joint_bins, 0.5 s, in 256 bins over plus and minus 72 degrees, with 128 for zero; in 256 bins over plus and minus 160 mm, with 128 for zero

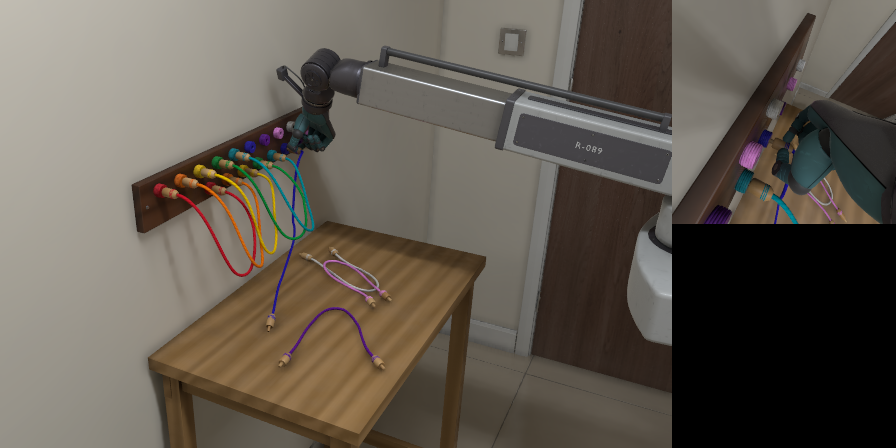R joints 2 97 265 -19 -80 103, 874 -74 272, 40 29 -87, -6 -94 -34, 0, tips 16 36 105, 19 58 104, 7 33 70, -8 29 64, -17 31 56. Torso joints 703. Base. Camera 189 1267 784, 36 -83 -42, -91 -40 1

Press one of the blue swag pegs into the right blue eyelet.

128 128 130 128 128 128 0 128 128 128 128 128 128 128 128 128 128 128 128 128 128 128 128 128 128 128
